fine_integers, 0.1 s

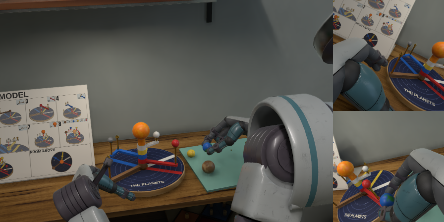R 513 221 136, 0 83 -56, 100 0 -1, 13, tips 22 33 153, 23 80 155, 9 54 83. L 418 533 103, 48 -63 -61, -82 -57 -5, 119, tips 21 14 152, 30 -130 154, 6 -130 155. Base. Camera -573 572 757, 90 -18 -40, -20 -98 -2
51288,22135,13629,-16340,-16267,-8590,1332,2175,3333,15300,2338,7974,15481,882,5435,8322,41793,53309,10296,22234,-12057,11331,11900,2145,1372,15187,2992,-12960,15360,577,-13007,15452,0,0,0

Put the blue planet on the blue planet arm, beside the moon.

53518,25343,17529,-15425,-16906,-8102,0,2175,4031,15200,2438,7175,15281,882,5535,8022,41812,53339,10274,22230,-12057,11333,11900,2133,1349,15194,2994,-12955,15362,583,-13030,15449,0,-1,-2
